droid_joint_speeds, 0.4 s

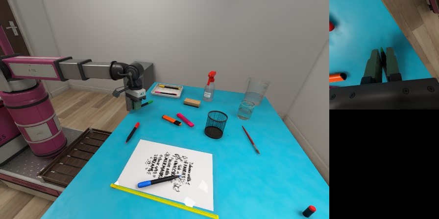R joints 0 94 104 132 -4 -94 -63, 714 -16 43, 0 -6 -100, -88 47 -3, 12. Camera 1008 -644 453, -19 83 -53, 97 24 3

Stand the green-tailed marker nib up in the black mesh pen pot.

[-0.12, 0.17, 0.042, 0.040, -0.57, -0.10, -0.33, 1.00]
